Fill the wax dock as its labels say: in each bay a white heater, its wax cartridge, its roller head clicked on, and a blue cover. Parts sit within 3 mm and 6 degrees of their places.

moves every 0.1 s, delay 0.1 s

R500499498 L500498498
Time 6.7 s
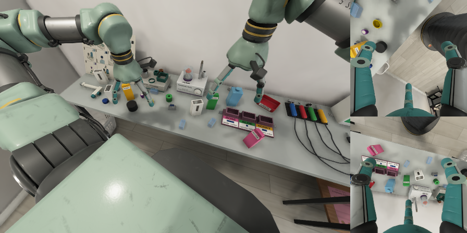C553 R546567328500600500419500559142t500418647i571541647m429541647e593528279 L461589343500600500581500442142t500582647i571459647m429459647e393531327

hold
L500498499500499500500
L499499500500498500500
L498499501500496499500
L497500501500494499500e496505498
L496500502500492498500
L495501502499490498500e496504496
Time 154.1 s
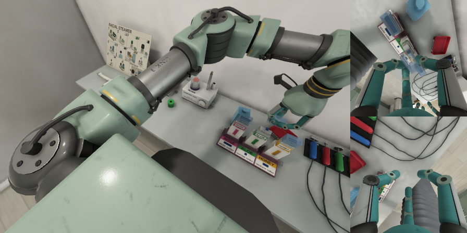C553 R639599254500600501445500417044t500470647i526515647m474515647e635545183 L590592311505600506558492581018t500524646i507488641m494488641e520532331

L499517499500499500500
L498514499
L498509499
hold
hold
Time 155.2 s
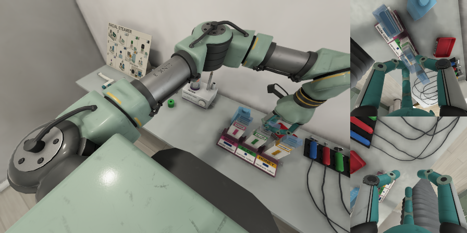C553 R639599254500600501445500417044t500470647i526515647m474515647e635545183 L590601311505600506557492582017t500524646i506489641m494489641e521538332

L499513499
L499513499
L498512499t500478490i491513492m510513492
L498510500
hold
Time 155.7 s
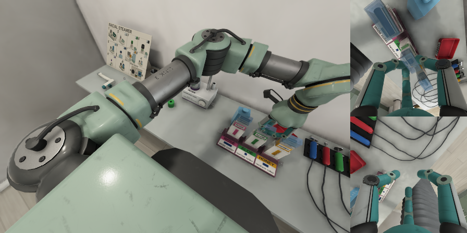C553 R639599254500600501445501417044t500470647i526515647m474515647e635545183 L590605311505600507557492582017t500524646i506489641m494489641e521541332

L498506500499499501500
hold
hold
hold
L498503500t500489496i495507496m505507496
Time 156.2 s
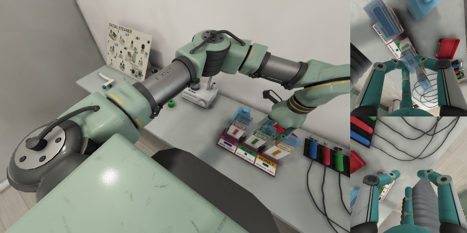C553 R639599254500600501445500417044t500470647i526515647m474515647e635545184 L591605311505600506556492582018t500524646i506488641m494488641e522541332

L498500500t500501500i499500500m501500500
L498499500t500502500i501499500m499499500
L498497499t500503500i502499500m498499500
L498492499t500503500i503499500m497499500
L496485499t500505500i509497502m490497502
L487475499i513498504m487498504
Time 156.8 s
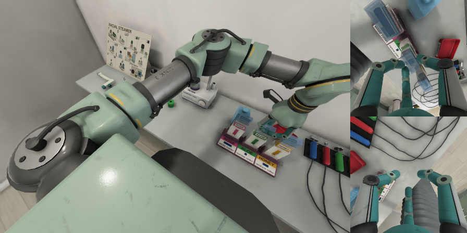C553 R639599254500600500445500417044t500470647i526515647m474515647e635545183 L590603311504600506556493582029t500530646i512486642m488486642e521540332

L477467499t500501500i513498504m487498504
L464463500i510499503m490499503
L456463500t500503501i510498502m490498502
L455467500t500512500i514494501m485494501
L460473499t500512500i513494500
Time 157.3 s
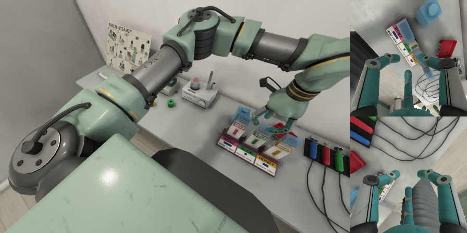C553 R639599254500600501445500417044t500470647i526515647m474515647e635545183 L577590311505600506556492582051t500535647i528483646m472483647e511530339

L470481499i509495500
L479487499m496498500
hold
hold
hold
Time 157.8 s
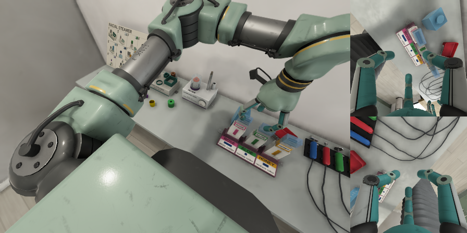C553 R639599254500600501445500417044t500470647i526515647m474515647e635545183 L569585311504600506556493582069t500543646i537479646m463479647e505527342

hold
hold
hold
hold
hold
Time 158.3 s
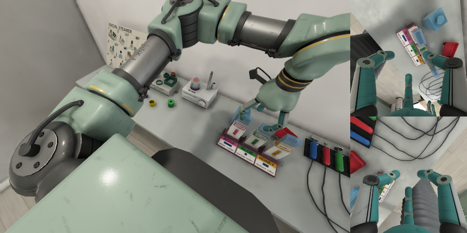C553 R639599254500600501445500417044t500470647i526515647m474515647e635545183 L569585311504600506556493582069t500543646i537479646m463479647e505527342

hold
hold
hold
hold
hold
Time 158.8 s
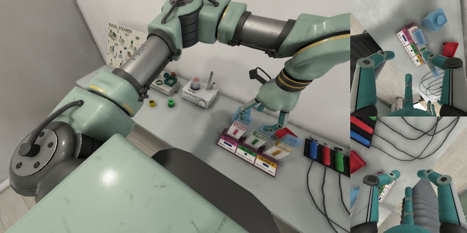C553 R639599254500600501445500417044t500470647i526515647m474515647e635545183 L569585311504600506556493582069t500543646i537479646m463479647e505527342

done
